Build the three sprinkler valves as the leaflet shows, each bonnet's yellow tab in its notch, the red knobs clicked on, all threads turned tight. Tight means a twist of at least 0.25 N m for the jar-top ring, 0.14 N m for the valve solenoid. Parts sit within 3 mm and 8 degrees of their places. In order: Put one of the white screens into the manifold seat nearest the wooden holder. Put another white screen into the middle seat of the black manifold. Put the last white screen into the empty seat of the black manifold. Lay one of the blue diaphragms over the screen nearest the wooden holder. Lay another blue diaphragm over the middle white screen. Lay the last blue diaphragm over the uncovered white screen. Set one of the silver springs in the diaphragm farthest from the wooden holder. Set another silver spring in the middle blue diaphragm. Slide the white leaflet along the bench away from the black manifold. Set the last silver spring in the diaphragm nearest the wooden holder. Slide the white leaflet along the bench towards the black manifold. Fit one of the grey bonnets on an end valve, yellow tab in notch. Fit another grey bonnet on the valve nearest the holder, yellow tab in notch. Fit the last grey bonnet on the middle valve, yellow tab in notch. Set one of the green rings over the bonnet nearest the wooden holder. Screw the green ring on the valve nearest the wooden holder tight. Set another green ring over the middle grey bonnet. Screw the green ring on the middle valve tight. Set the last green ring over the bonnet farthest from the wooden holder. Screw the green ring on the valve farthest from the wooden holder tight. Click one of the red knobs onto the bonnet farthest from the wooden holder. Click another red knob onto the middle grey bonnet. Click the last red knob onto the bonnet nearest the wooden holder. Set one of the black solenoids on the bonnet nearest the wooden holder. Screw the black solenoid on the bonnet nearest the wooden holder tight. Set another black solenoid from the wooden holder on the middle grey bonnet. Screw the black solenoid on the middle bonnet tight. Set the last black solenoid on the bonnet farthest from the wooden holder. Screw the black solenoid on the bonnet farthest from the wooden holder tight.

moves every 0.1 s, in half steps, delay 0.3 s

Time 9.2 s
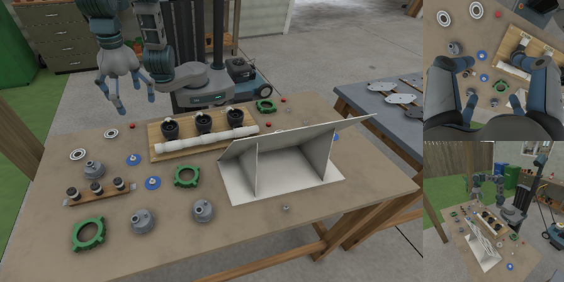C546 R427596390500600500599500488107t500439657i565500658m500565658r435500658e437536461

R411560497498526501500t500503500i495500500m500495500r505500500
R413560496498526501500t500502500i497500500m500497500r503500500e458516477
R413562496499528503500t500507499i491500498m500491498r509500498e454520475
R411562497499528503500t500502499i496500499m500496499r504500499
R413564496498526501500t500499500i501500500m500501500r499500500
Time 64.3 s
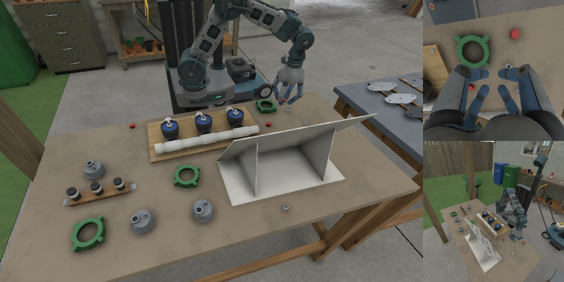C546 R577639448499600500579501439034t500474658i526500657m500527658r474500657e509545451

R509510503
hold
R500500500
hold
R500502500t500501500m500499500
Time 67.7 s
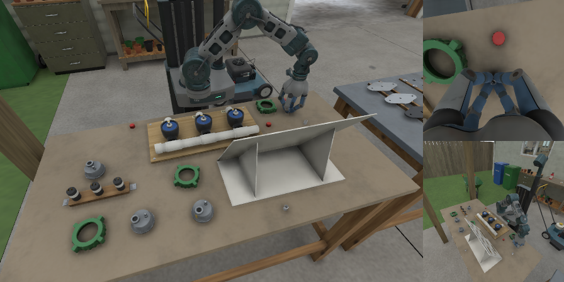C546 R585655451500600500579500439009t500485657i514500657m500513658r486500657e524552452

R433450475
R417454469
R409458465
R408462463
R406464464
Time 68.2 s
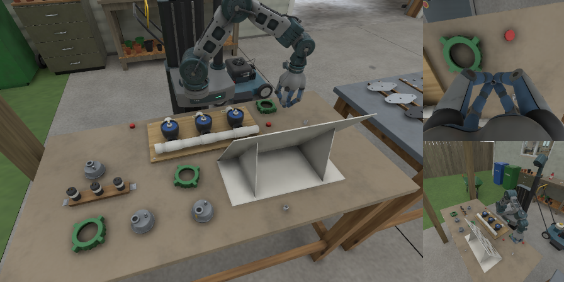C546 R577644448500600500579500439009t500485657i514500657m500513658r486500657e512546451

R406466464
R406468464
R405470462
R405472462
R406476464
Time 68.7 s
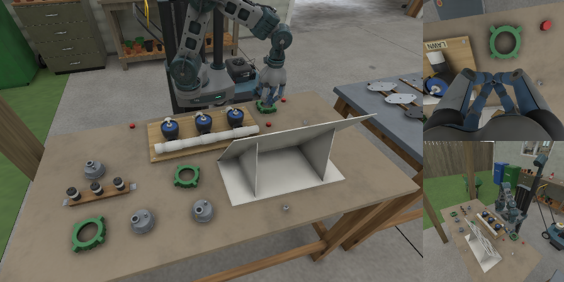C546 R552634438501600500579499439009t500485657i514500657m500513658r486500657e487538449

R416482467
R429488473
R449498481
R471506488
R487506494
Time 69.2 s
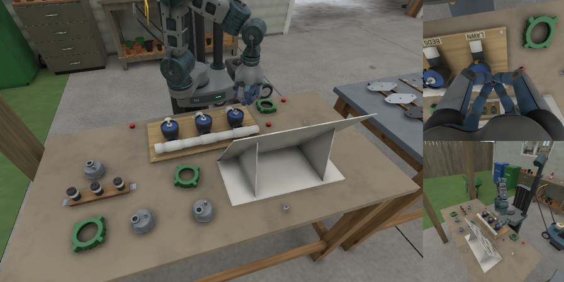C546 R527627429501600500579500439009t500485657i514500657m500513658r486500657e464535453

hold
hold
hold
R502516499t500505498i492499496m500490495r509499495
R500530500
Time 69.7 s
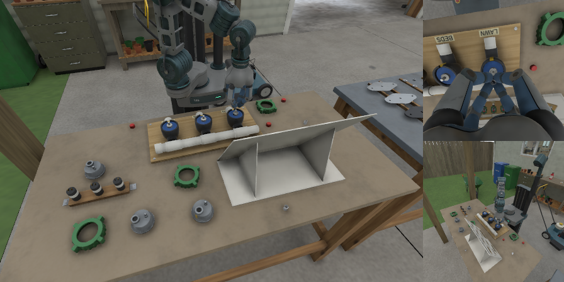C546 R519627426500600500579500439009t500485657i514500657m500513658r486500657e458535455

R500534500
R498528501i492499496r508499496
R498520501
R500512500i492499496r508499496
R500506500i492499496r508499496
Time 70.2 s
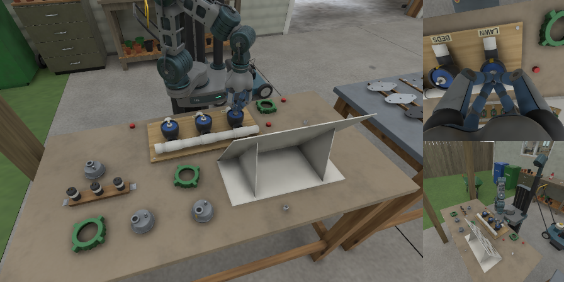C546 R519632426500600500579500439009t500485657i514500657m500513658r486500657e461535454

Ri492499496r508499496
R500500500i492499496r508499496
Ri492499496r508499496
Rt500504498i494499497m500493496r506499497
Rt500501500i498500499m500498499r502500499
R500498500t500499500i501500500m500501500r499500500
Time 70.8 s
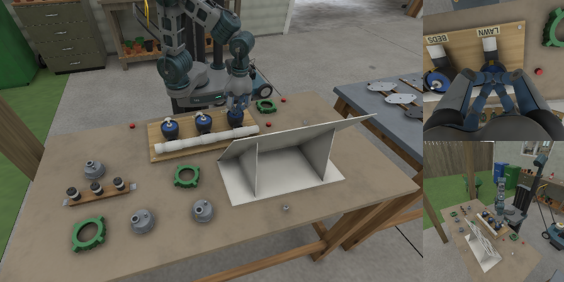C546 R519635426500600500579500439009t500485657i514500657m500513658r486500657e462535453

R500496500t500497500i503500500m500503500r497500500
R500494500t500495500i505500500m500505500r495500500
R504486499t500489500i511500500m500514500r489500500
R513480501t500492500i509500500m500511500
R540482502
R572490503
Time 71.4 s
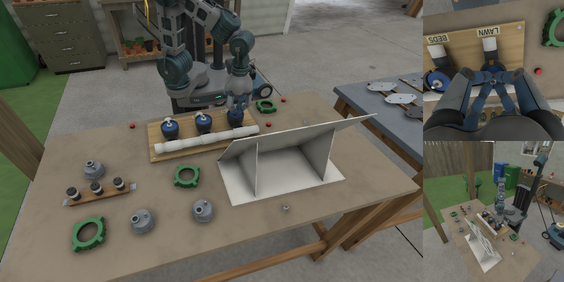C546 R519635426500600500579500439015t500482657i517500657m500516658r483500657e462535453

R596498503
R606504504
R609508504e591520478
R610510506e595526480
R610512506e594524485
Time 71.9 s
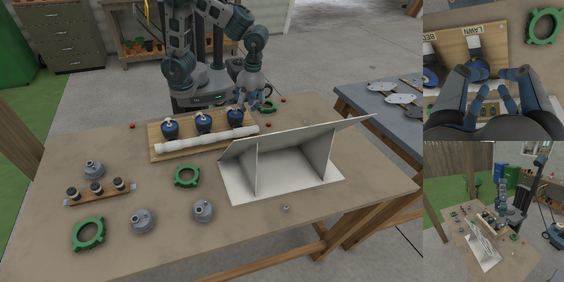C546 R533631426500600500579501439034t500474657i526500657m500526658r473500657e472536450

R612514505e596524489
R610518503e594532490
R608518503
R606520504
R607522505
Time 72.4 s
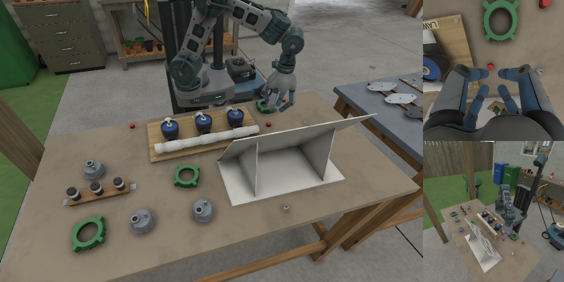C546 R563634428499600501579501439034t500474657i526500657m500527658r473500657e499542445

R594524504
R577524504
R552522502
R530518502
R512510499
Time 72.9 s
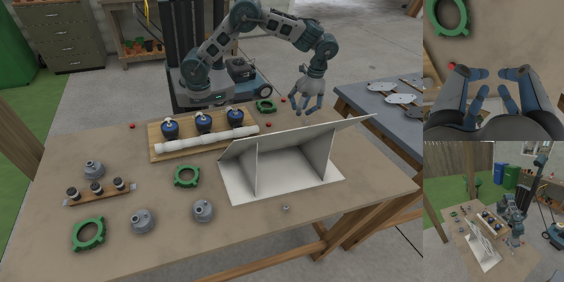C546 R591640429499600501579501439034t500474657i526500657m500527658r473500657e524553443

R502504499499500498500
R500500500
hold
hold
hold
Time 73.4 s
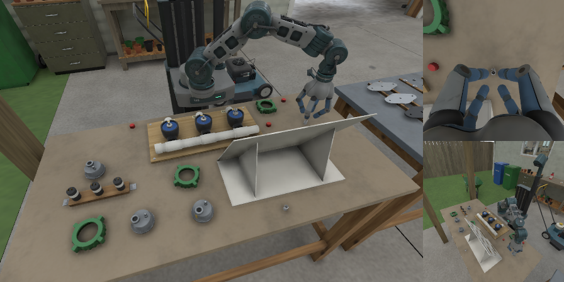C546 R599644429500600500579500439034t500474657i526500657m500527658r473500657e532557444

R499518498t500501500i497500499m500496499r503500499
R500538500t500504498i493500497m500491496r508500497
R500546500t500501500i498500500m500497499r502500500
R500542500t500503499i495500498m500495498r505500498
R497532499t500504499i494500498m500495498r505500498
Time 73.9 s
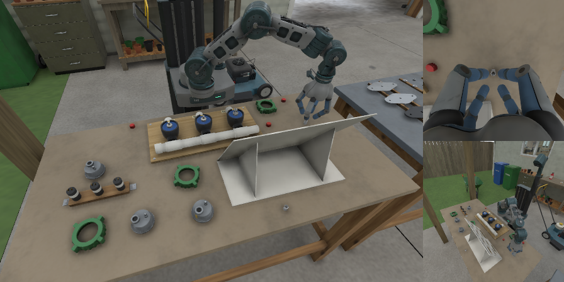C546 R599646429500600500579500439032t500474657i525500657m500525657r474500657e532557444

R500520500t500499501i501500501m500501501r500500501
R500510500t500501500i498500500m500498500r502500500
Rt500499501i503500502m500503502r497500502
Rt500500501i503500502m500504502r497500502
Rt500499501
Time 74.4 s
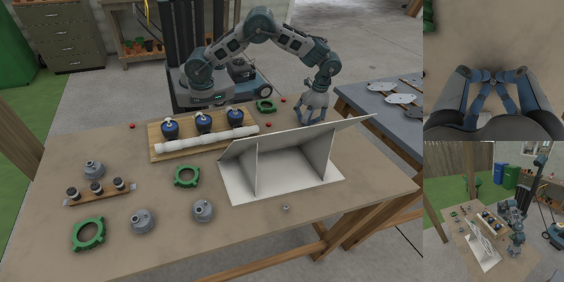C546 R599655429500600500579500439023t500477656i520500656m500519655r480500656e534561443

Rt500504501i497500501m500497501r503500501
Rt500505500i495500500r505500500
Rt500505500i495500500m500495500r506500500
Rt500506500i495500500m500495500r506500500
Rt500505500i495500500m500495500r505500500
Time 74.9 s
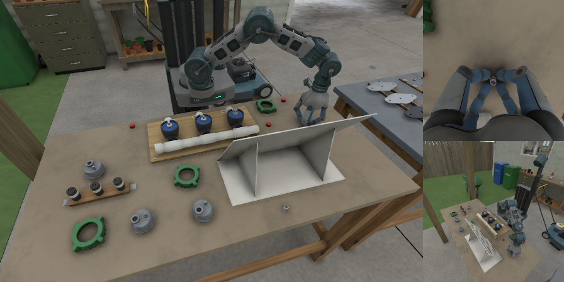C546 R599655429500600500579500439023t500479658i521500658m500521658r479500658e534561443

Rt500506500i495500500m500495500r506500500
Rt500501499i499500499m500499499r501500499
Rt500504498i494500497m500495497r506500497
Rt500507496i490500494m500490494r510500494
hold
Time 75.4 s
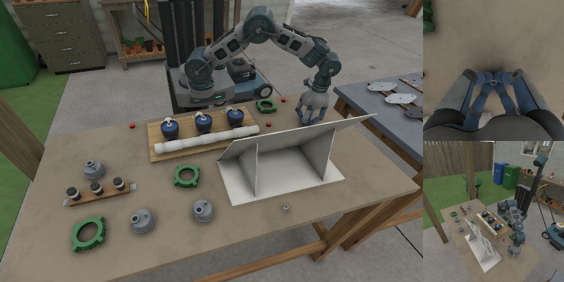C546 R599655429500600500579500439011t500485658i515500658m500515658r485500659e534561443

Rt500506497
Ri491500496m500491496
hold
hold
R500484500
R496470501
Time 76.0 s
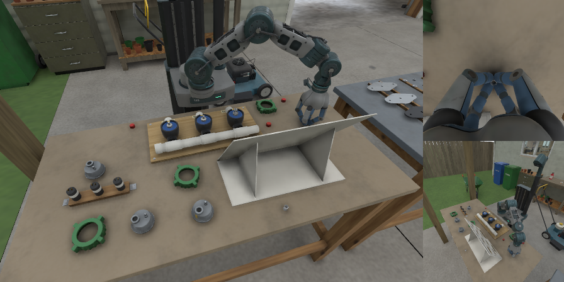C546 R599655429500600500579500439009t500486657i514500657m500514657r486500657e534561443

R476458497
R451454495
R427454491
R410458491
R401464489e410462498
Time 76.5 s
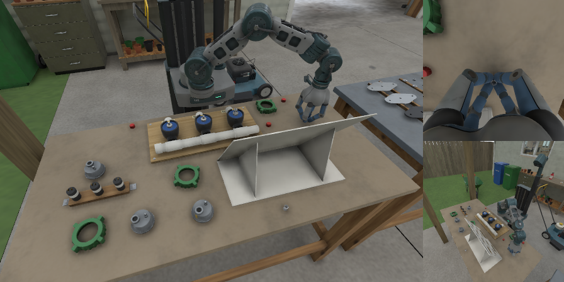C546 R597650429500600500579500439009t500486657i514500657m500514657r486500657e531558443

R400466490e406466500
R400466490
R401468489
R401472489
R398472488
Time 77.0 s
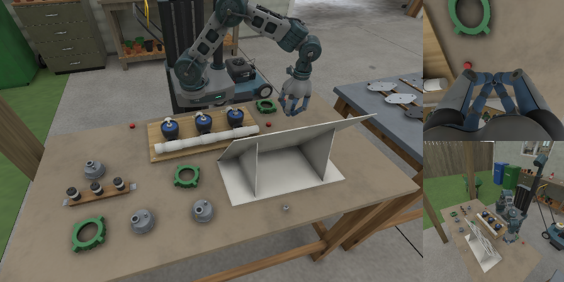C546 R573639426501600500579499439009t500486657i514500657m500514657r486500657e508546443

R398472488
R398474488
R398476488
R397476490
R397478490
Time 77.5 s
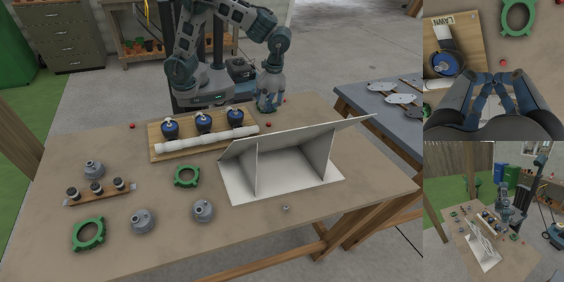C546 R546631424501600500579499439009t500486657i514500657m500514657r486500657e483538446

R398480488
R398482488
R397486490
R397490490
R398496488
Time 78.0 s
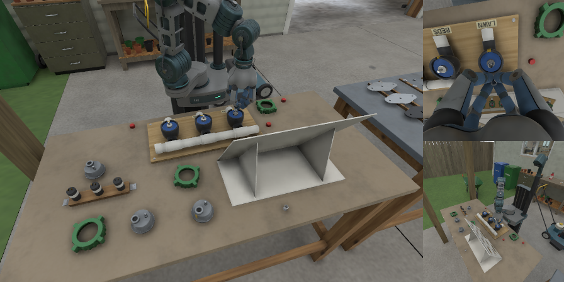C546 R519625421501600500579499439009t500486657i514500657m500514657r486500657e459535454

R411506490
R427516491
R455522494
R479522497
R493512500
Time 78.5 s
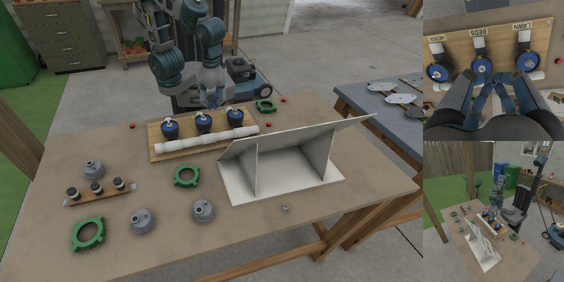C546 R492623418501600500579499439009t500486657i514500657m500514657r486500657e442535466

hold
R500500500
hold
hold
hold
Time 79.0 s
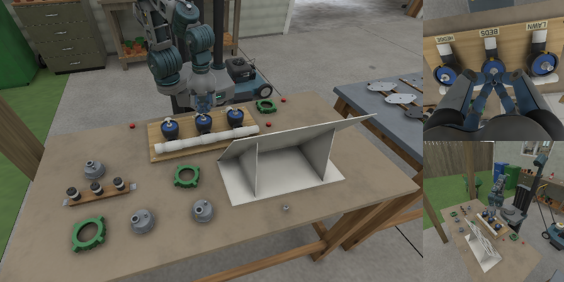C546 R485627417500600500579500439009t500486657i514500657m500514657r486500657e441535467

R500516500
R501532502
R501534502
R501526502
R500520500
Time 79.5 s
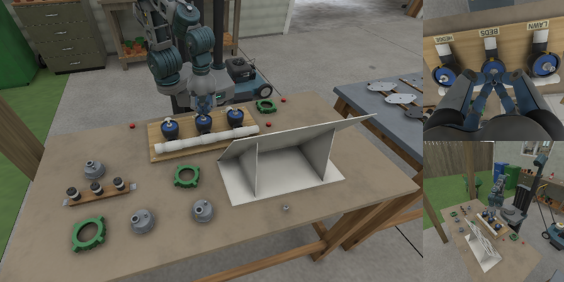C546 R485629417500600500579500439009t500486657i514500657m500514657r486500657e441535467

R502512499
R500506500
hold
hold
hold
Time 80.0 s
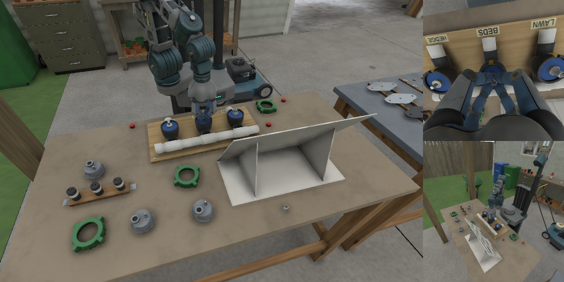C546 R485635417500600500579500439009t500486657i514500657m500514657r486500657e444535464

R500498500t500503499i495500498m500495498r504500498
Rt500499500i499500500m500499500r499500500
R500498500t500498500i502500500m500502500r498500500
R502494499t500496500i504500500m500504500r496500500
R499486496t500490499i511500499m500511499r490500499
R498478487499500498500t500481500i519500500m500519500r481500500
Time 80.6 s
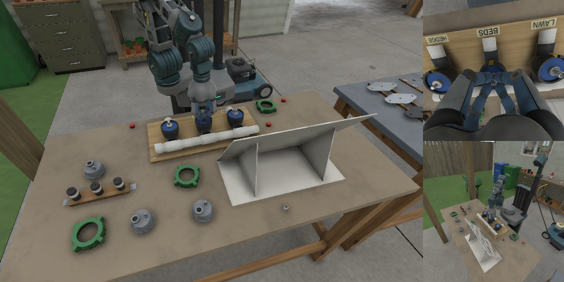C546 R485635417500600500579500439011t500485658i515500658m500515658r485500658e443535464

R495474460495498496500i516500500m500515500r484500500
R490476432493494493500t500491500i510500500
R487480408490492492500
R483484396489492491500i501500500
R483486391489492491500
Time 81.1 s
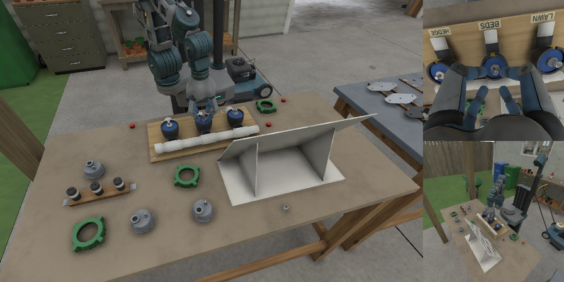C546 R485630411502600498580497440047t500466658i533500658m500532658r468500657e443535465

R483486389487492492500e508510447
R483488389484492491500
R482490390486492490500
R483490389486492490500
R486492389486492490500
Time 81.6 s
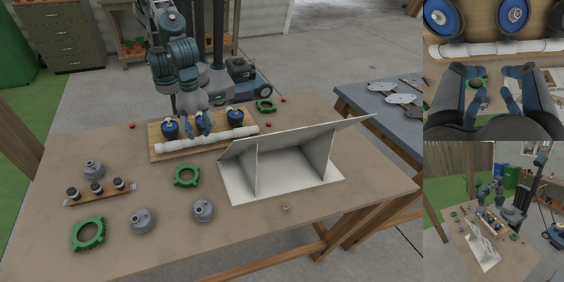C546 R481626383511599489584485448049t500466657i535500658m500534657r465500657e447536454

R484494390484492491500
R483494389484492491500
R485496387484492491500
R486498389484494491500
R486498389484494491500
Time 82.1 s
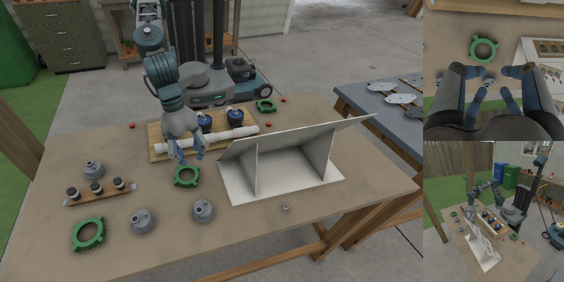C546 R476624353520596479586472457049t500466657i535500658m500534657r465500657e448541436

R486500389486492490500
R487504401486492490500
R490508417487494494500
R494510444489496495500
R498510465493496497500
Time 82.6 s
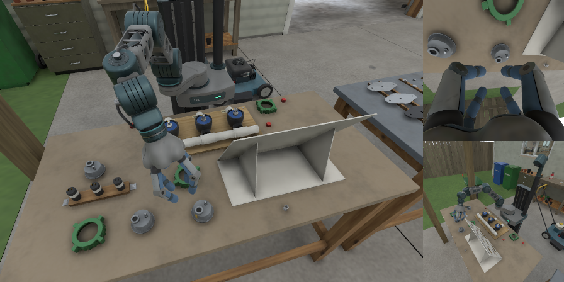C546 R472623323530591470586461467049t500466657i535500658m500534657r465500657e446554414

R498506482
R501502494497498499500
hold
hold
hold
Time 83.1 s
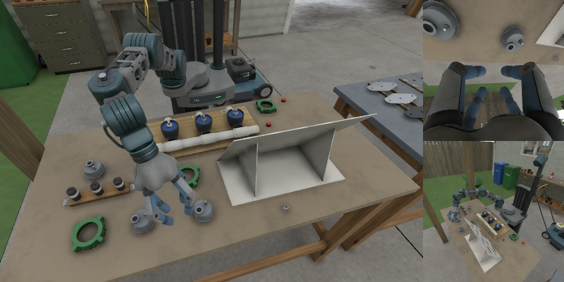C546 R470625311533588466586457473049t500466657i535500658m500534657r465500657e445565403

B505500500
B511500500
B511500500
hold
hold
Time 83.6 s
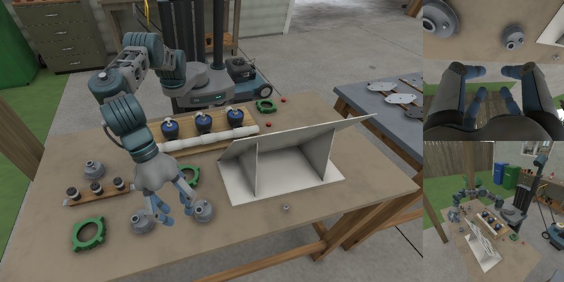C546 R470625310533588465586457473049t500466657i535500658m500534657r465500657e445564402

hold
hold
hold
hold
hold
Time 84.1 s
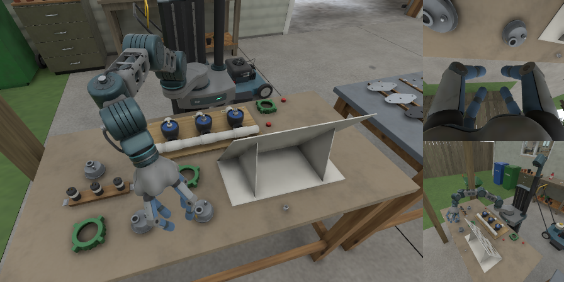C546 R471625308533588465586457473049t500466657i535500658m500534657r465500657e446564400

hold
R501488502
R503476508502500499500
R511478531512504492500
R521488553523510484500
R529500572533512481500
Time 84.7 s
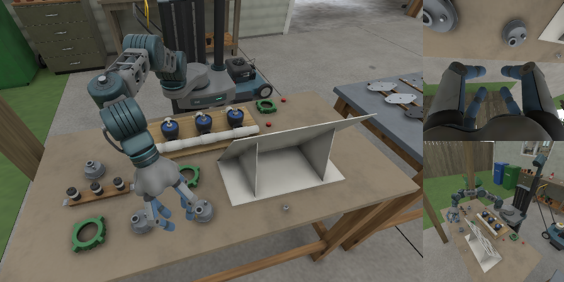C546 R471624308533588465586457473049t500466657i535500658m500534657r465500657e446564400

R534510583537512480500
R535516588537510480500
R534520590537510480500
R534524590540510481500
R536526589541510482500
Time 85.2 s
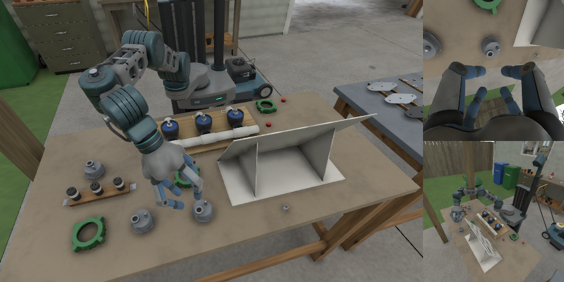C546 R477622323542589481577454457049t500466657i535500658m500534657r465500657e446562400

R535530588539510483500
R533532586540510485500
R529530577537510487500
R524532561532510491500
R516528542526510495500
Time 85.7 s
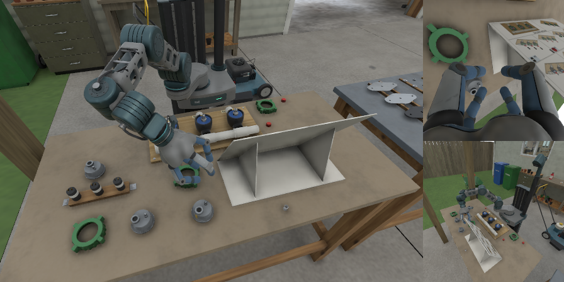C546 R487628346556583505564461434049t500466657i535500658m500534657r465500657e446559403

R508522523518508498500
R504512509509504499500
R502504503503502501500
hold
hold
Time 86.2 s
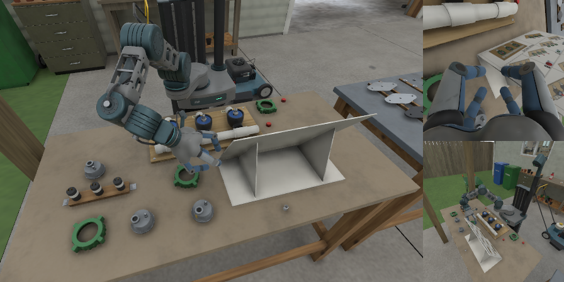C546 R492634361563575520555475420049t500466657i535500658m500534657r465500657e446559403

R513500501
R528500506
R542500508
R543500507
R536500507
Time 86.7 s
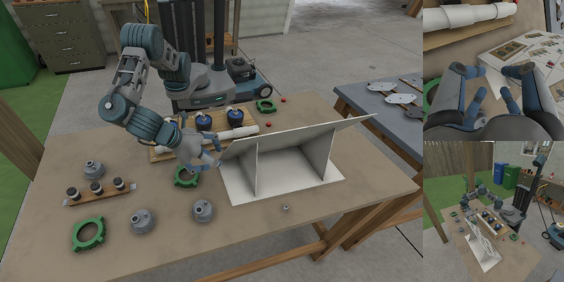C546 R494635361563575520554476419049t500466657i535500658m500534657r465500657e446558403

R527498504
R517498503
R511500502
R507500503
R503500501
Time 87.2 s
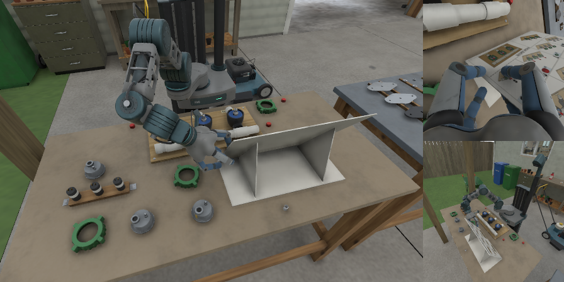C546 R503635363563575520554476419049t500466657i535500658m500534657r465500657e452556404

hold
hold
Rt500504500i495500500m500495500r505500500
hold
Rt500504500i495500500m500495500r505500500
Rt500504500i495500500m500495500r505500500
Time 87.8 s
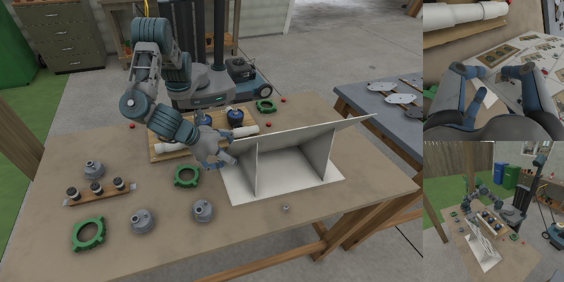C546 R505635363563575520554476419049t500466657i535500658m500534657r465500657e453555404

Rt500504500i495500500m500495500r505500500
Rt500504500i495500500m500495500r505500500
R500500500500498500500t500504500i495500500m500495500r505500500
Rt500504500i495500500m500495500r505500500
Rt500504500i495500500m500495500r505500500
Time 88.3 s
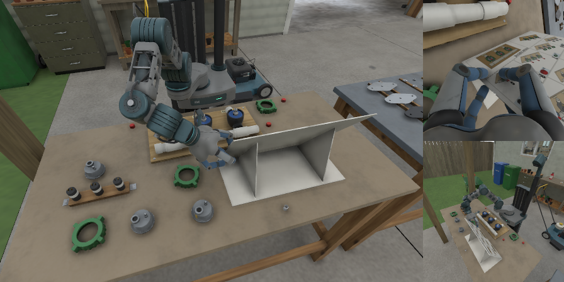C546 R505635363563575520554476419036t500472657i527500658m500527658r473500657e453555404

Rt500505500i495500500m500495500r505500500
Rt500505500i500500499m500495500r505500500
Rt500505500m500495500r505500500
Rt500499500m500495500r505500500
Rm500495500r505500500
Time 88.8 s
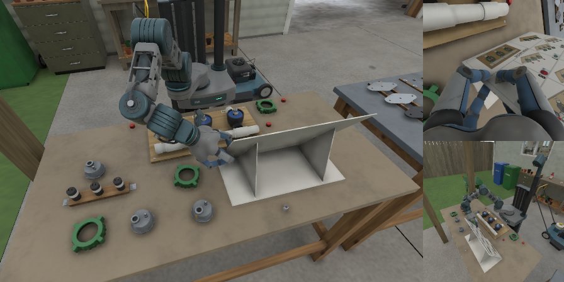C546 R505635363563575521555476420022t500478657i521500658m500520658r480500657e453556404

Rm500495500r505500500
Ri501500501m500495500r505500500
Rm500495500r505500500
Rm500494500r506500500
Rt500502499i498500499m500496498r504500498
